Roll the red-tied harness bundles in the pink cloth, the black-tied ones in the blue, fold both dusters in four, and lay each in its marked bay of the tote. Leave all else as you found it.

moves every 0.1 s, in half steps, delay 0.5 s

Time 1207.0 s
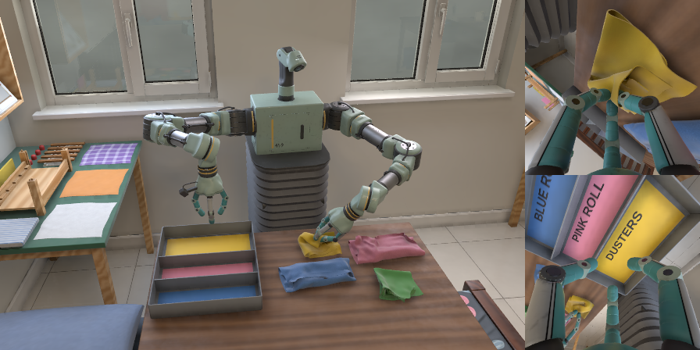C528 R454696555500600500488500599050t500467646i529516647m472517647e407640608 L546732571439576522572564474005t500509648i510495647m491494648e627673611

Lt500484492i486509490m515510488
Lt500482491i483511488m519513486
hold
hold
hold
hold
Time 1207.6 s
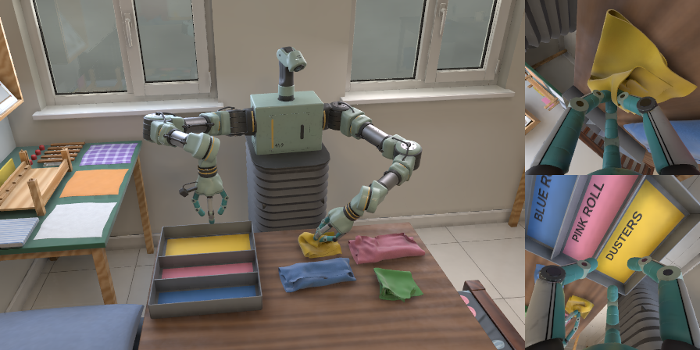C528 R454696555500600500488500599050t500467646i529516647m472517647e407640608 L546732571439576522572564474001t500507648i506494648m494492649e627673611

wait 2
L499496503496504500500
L500494504491508501500
L502490506483516504500
L504488509477522508500
L505486511472526508500
L508488512470528509500
L508488512470528509500
L508488512469528511500
L505488511469528511500
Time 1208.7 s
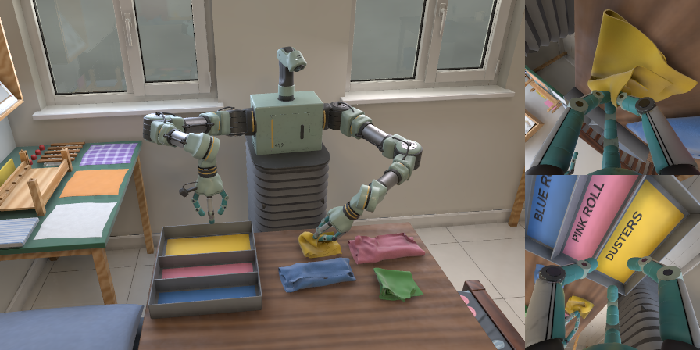C528 R454696555500600500488500599050t500467646i529516647m472517647e407640608 L546731571440577520569563465001t500507648i506494648m494492649e627672611

L506490513468528509500
L506490513468528509500
L507492515467528507500
L509492513467526507500
L508492516466526505500
